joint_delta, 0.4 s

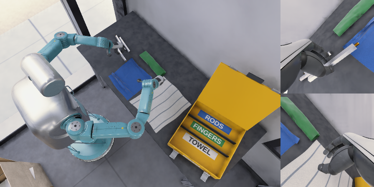R joints 87 42 -83 83 59 -57 39, 648 -233 102, 1 0 -100, 99 15 1, 30, tips 15 24 125, 21 69 125, 4 69 125. L joints 76 37 -75 90 43 -66 53, 620 184 66, 0 0 -100, -100 6 0, 15, tips 15 -38 124, 22 -67 126, 4 -69 124. Torso joints 264. Base. Camera 230 -642 1339, 21 33 -92, 77 -63 -4

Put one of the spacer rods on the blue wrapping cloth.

R499500500499500501500501t500500500i500500500m500500500 L508414480499450429602485t503487495i499511497m500503499 B500500500
